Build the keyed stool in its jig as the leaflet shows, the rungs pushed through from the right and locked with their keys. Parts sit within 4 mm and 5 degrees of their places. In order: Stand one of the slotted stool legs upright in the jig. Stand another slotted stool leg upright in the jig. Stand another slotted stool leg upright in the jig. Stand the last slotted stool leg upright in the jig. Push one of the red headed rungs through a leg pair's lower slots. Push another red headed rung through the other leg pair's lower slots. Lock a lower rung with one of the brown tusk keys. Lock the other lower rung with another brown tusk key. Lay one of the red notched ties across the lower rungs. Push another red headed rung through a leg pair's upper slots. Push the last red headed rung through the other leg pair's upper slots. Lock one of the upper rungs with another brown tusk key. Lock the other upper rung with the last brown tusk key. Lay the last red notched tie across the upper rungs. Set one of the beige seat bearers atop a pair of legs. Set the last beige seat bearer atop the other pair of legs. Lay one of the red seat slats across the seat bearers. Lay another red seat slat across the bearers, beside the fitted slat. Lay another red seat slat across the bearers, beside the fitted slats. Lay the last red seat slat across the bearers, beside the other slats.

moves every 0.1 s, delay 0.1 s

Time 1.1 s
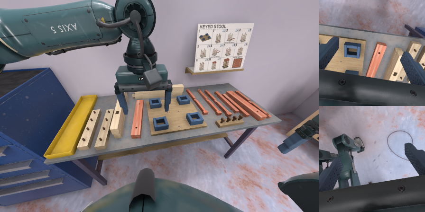C541 R603573285499600500599501489110e620502213 L490554310500600501401500488110e418511294 E494541

hold
hold
hold
B501499500
B502496500
B505493501
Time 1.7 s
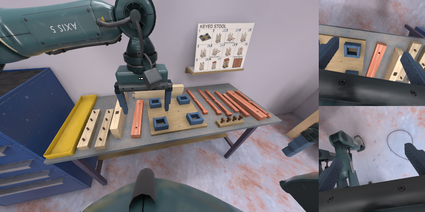C541 R603573284500600499599500489110e620502213 L490554310500600501401500488110e418511295 E494541

B508489502
R500500500 B510485502
B512481502
B515477503
B517474504
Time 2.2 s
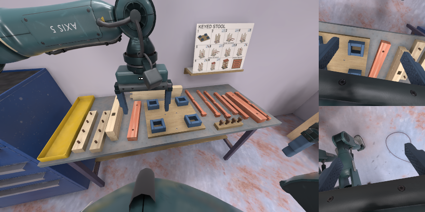C541 R603573284500600499599500489110e621502214 L490554310500600501401500488110e419511295 E494541

B519472504
B521469504
B523467504
B524465505
B525464505
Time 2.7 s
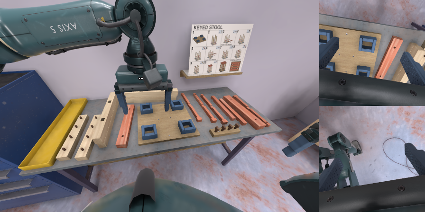C541 R603573284500600499599500489110e621502215 L490554309500600501401500488110e419511295 E494541

B526461505
B526460505
B527459506
B528459506
B528459505
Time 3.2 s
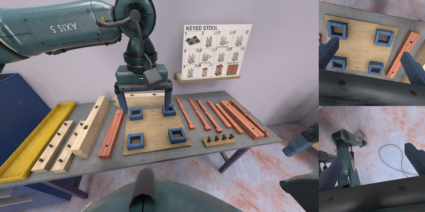C541 R603573284500600499599500489110e622502215 L490554310500600501401500488110e420511296 E494541

B527460505
B526461505
B525462505
B524464505
B523466505
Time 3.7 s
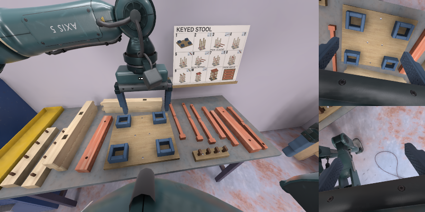C541 R603573284500600499599500489110e621502215 L490554309500600501401500488110e419510295 E494541

B522467505
B520470504
B518473503
B516477503
B514480503
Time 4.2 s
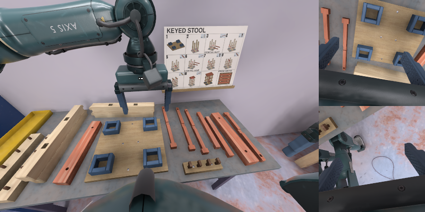C541 R603573284500600499599500489110e620502214 L490554309500600501401500488110e419511295 E494541

B512483503
B509486502
B506490501
B504494500
hold
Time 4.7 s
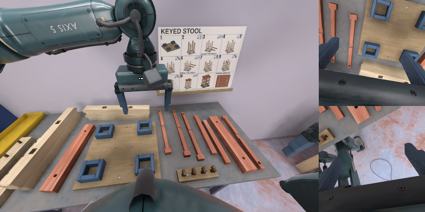C541 R603573284500600499599500489110e620502213 L490554309500600501401500488110e418511294 E494541

hold
hold
hold
hold
L491504509500499500460
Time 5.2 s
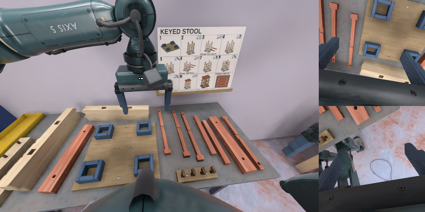C541 R603573284500600499599500489110e620502213 L490554309500600501401500488110e418511294 E494541

L481508520500496501460
L471514530500488501460
L467517535500480501466
L465519537500475501500
L466520538500473501500
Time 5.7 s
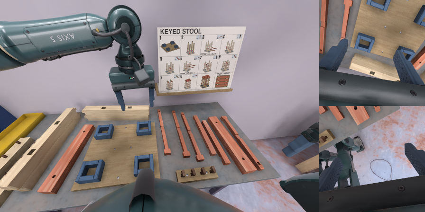C541 R603573284500600499599500489110e620502213 L478560322499600500405499468073e410516293 E494541

L467521538500472501500
L468522538501470501500
L469523537501470501500e494508499
L468524537501469500500
L468524536501469500500
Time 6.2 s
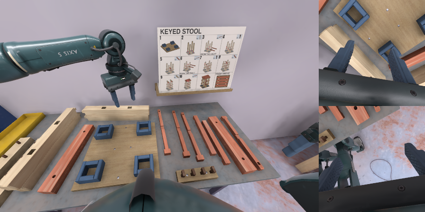C541 R603573284500600499599500489110e620502213 L461571341498600499434498425061e406522292 E494541

L468525536501469500500
L469525535501469500500
L468525535501470500500
L468525534501471500500
L467525533501472500500
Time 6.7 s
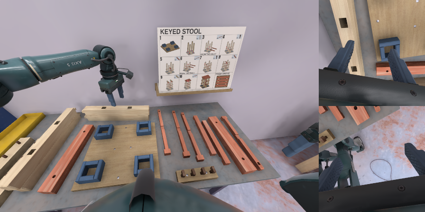C541 R603573284500600499599500489110e620502213 L443584360499600499484499401061e408530295 E494541

L473521527502480499500
L479516520501489499500
L489508511501496500500
hold
hold
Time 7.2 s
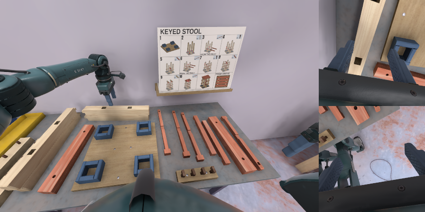C541 R603573284500600499599500489110e620502213 L432592370500600500510500400061e412535298 E494541

hold
L500512504500502500500
L500524508501504499500
L500533508501505499500
L499533507501504500500
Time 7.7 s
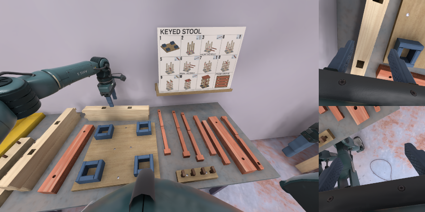C541 R603573284500600499599500489110e620502213 L432598372501600501506501400061e414539299 E494541

L500533504500503500500
L500531502
L500525500
L500517500
L500508500
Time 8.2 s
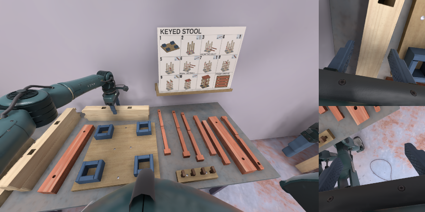C541 R603573284500600499599500489110e620502213 L432614373501600501502501400061e418547300 E494541

hold
hold
L500500500500500500460
L500500500500500500460
L500500500500500500460
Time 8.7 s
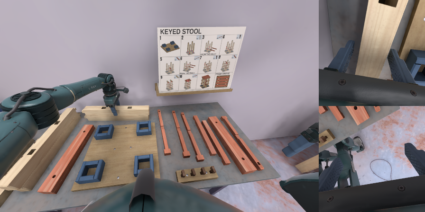C541 R603573284500600499599500489110e620502213 L432615373501600501502501400052e418547300 E494541

L500500500500500500460
L500500500500500500461
hold
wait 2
L500488500
L500475499500499500500
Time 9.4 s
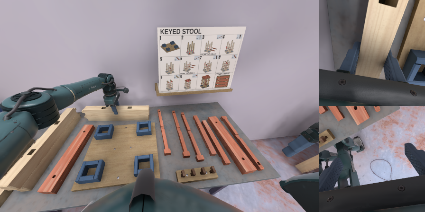C541 R603573284500600499599500489110e620502213 L432614373501600500502500400039e418547300 E494541

L500465496500495497500
L500463491498490494500
L499471483496484491500
L499480476493481489500
L499487471491479488500
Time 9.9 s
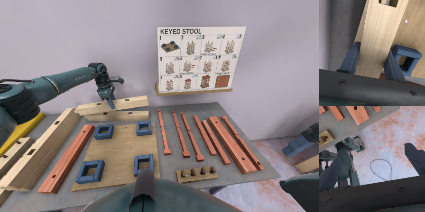C541 R603573284500600499599500489110e620502213 L432600366513599497523494403039e407540295 E494541

L500490471490480488500
L501492471488480489500e475499485
L502493472487481489500e479500485
L503493473486481489500e481502486
L503493475486482489500
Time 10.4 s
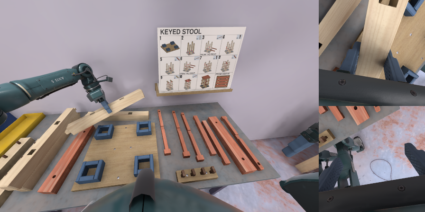C541 R603573284500600499599500489110e620502213 L433596352536592486552468421039e395540287 E494541

L504492476485482490500
L505491478485482490500
L506490479484482490500
L507489481483483491500
L507487482482483491500
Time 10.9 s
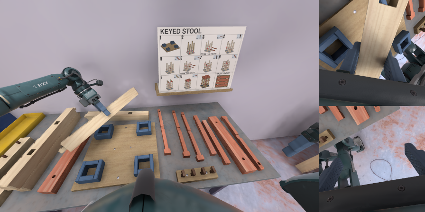C541 R603572284500600499599500489110e620502213 L436592341558579478565440453039e387543280 E494541

L508486484483484491500
L508486485483484492500
L510485486482485492500
L511483488481485492500
L511482490480485492500
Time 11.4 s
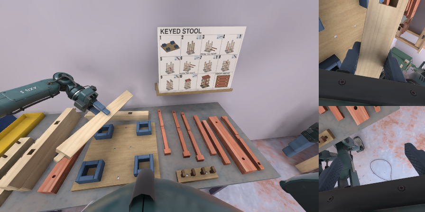C541 R603573284500600499599500489110e620502213 L441585333575561475562421495039e383544274 E494541

L512481491480486492500
L513480492480487493500
L515478494480487493500e495498493
L515477496480487493500e495496493
L516477499479487494500e497497496
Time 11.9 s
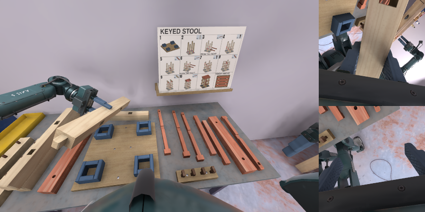C541 R603573284500600499599500489110e620502213 L448574330588541477547421539039e380544271 E494541

L518476501479487494500e498498498
L520474503479488494500e499497499
L521474505478488494500e500496501
L523474508479488495500
L525476511479488496500
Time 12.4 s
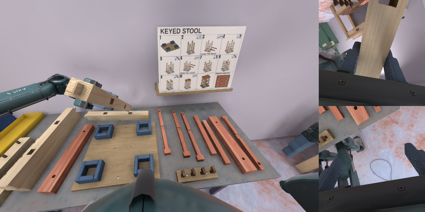C541 R603572284500600499599500489110e619502213 L459561332596524485526440576039e380542270 E494541

L527477514479487496500
L529481517479487495500
L529489520480486495500
L528499521480486494500
L524512519480486493500
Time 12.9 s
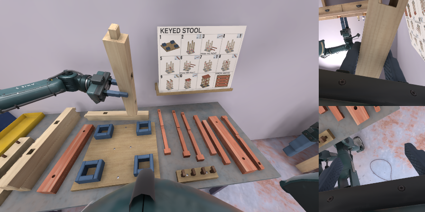C541 R603572284500600499599500489110e619502213 L473554342599512502501473596039e383541275 E494541

L519522515481488491500
L512524510484492491500
L506519505488496492500
L501510501494498496500
L500503499
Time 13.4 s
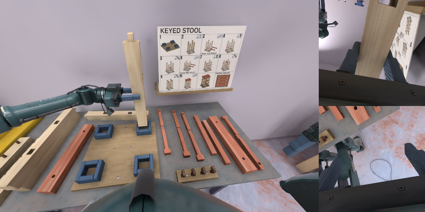C541 R603572284500600499599500489110e619502213 L479564346599501513487499599039e385549277 E494541

hold
hold
L500502499501501499500
L501505499
L501507499
